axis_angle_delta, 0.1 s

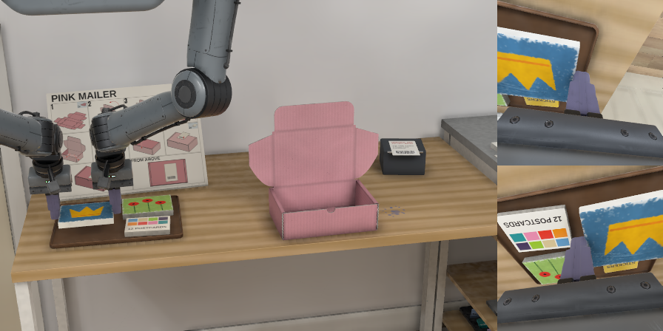R 282 24 810, 21 0 -98, -6 100 -1, 0. L 271 171 810, 20 3 -98, -7 100 2, 0. Base. Camera -1425 -164 1585, 93 -8 -37, -9 -100 -2

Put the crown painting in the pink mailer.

right position: -0.8 -2.8 2.1; rotation: 0.42 -0.06 0.90 1.7
left position: -1.0 -3.7 2.4; rotation: -0.81 0.12 0.58 0.9; gripper: 0.0
